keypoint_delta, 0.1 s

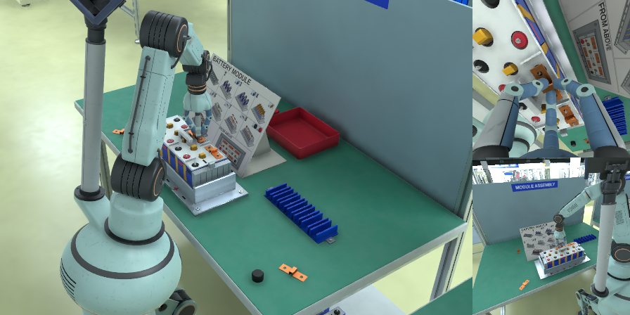R -125 1007 1650, -1 100 0, 90 1 -43, 11, tips 0 -14 147, 10 6 146, -12 7 147. Base. Camera 1153, 0 56 83, 100 0 0

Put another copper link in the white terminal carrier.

R499504500512500495493500504t500505498i498499499m506495497 B500500500
